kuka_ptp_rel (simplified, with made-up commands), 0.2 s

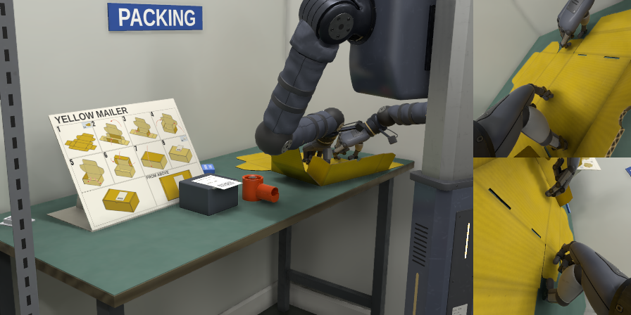R joints 28 27 -24 56 84 -53 -111, 617 -253 3, 48 4 -88, 11 99 10, 18, tips 16 23 107, 17 69 107, 6 44 74, -10 41 67, -22 39 60. L joints 25 11 -66 93 -4 -71 57, 454 -42 16, 2 0 -100, -98 22 -2, 91, tips 13 6 124, 23 -99 126, 7 -101 125, -10 -40 66, -22 -39 60. Torso joints 760. Base. Camera -991 973 486, 87 -43 -23, -44 -90 0

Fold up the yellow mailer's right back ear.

R: PTP_REL {A1 -0.07, A2 0.05, A3 -0.07, A4 0.31, A5 -0.14, A6 0.06, A7 0.29}
R: GRIP(16.5)
L: PTP_REL {A1 -0.04, A2 0.11, A3 0.02, A4 0.14, A5 0.00, A6 0.01, A7 0.01}
L: GRIP(94.4)
L: SET_middle({middle_x -0.6, middle_y -1.1, middle_z -0.1})
